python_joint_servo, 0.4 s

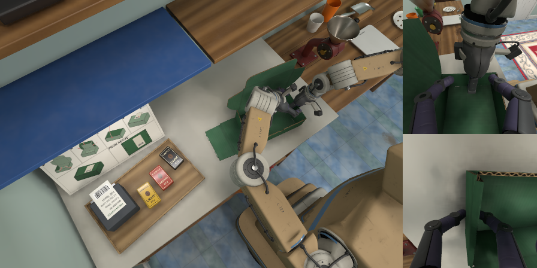R joints 116 15 -111 93 -66 13 90, 459 -125 874, 16 11 -98, 16 98 14, 13, tips 0 -14 145, 0 16 146. L joints 103 4 -93 60 -48 38 156, 462 -92 966, -13 -75 -65, -99 17 0, 67, tips 0 44 146, 0 -39 146. Torso joints 397. Base. Camera 249 485 1874, 31 -22 -93, -57 -82 0
right.servo_j([2.026, 0.262, -1.936, 1.625, -1.145, 0.228, 1.564])
right.gripper.move(0.013)
right.move_thumb(0.000, -0.014, 0.145)
right.move_index(0.000, 0.016, 0.146)
left.servo_j([1.790, 0.066, -1.616, 1.051, -0.840, 0.671, 2.721])
left.gripper.move(0.067)
left.move_thumb(0.000, 0.044, 0.146)
left.move_index(0.000, -0.039, 0.146)
torso.move(0.397)
base.move(0.000, 0.000, 0.000)

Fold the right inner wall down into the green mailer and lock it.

right.servo_j([2.025, 0.263, -1.936, 1.625, -1.144, 0.227, 1.564])
right.gripper.move(0.000)
right.move_thumb(0.000, -0.010, 0.144)
right.move_index(0.000, 0.008, 0.144)
left.servo_j([1.748, -0.044, -1.623, 0.947, -0.847, 0.630, 2.684])
left.gripper.move(0.069)
left.move_index(0.000, -0.043, 0.147)
